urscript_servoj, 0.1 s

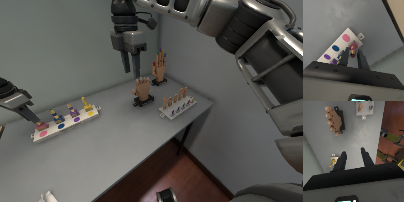R joints 111 16 -86 75 108 -104 -58, 470 -50 247, 0 0 -100, -87 -50 0, 44. L joints 89 56 -85 80 89 -94 -11, 504 365 84, 0 0 -100, 57 82 0, 25. Torso joints 300. Base. Head -16 41. Camera 122 -23 402, 73 -21 -65, -27 -96 0
servoj([1.9388, 0.2835, -1.5053, 1.3114, 1.8780, -1.8154, -1.0172]) # right
rq_move(154) # right
servoj([1.5593, 0.9838, -1.4878, 1.3892, 1.5485, -1.6413, -0.1965]) # left
rq_move(197) # left
set_torso([0.300])
set_base([0.000, 0.000, 0.0000])
set_head([-0.2782, 0.7097])

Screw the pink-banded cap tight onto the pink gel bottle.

servoj([1.9355, 0.2847, -1.5072, 1.3153, 1.8754, -1.8112, -1.0160]) # right
servoj([1.5529, 0.9834, -1.4854, 1.3845, 1.5509, -1.6372, 0.3051]) # left
set_torso([0.302])
set_head([-0.2765, 0.7095])
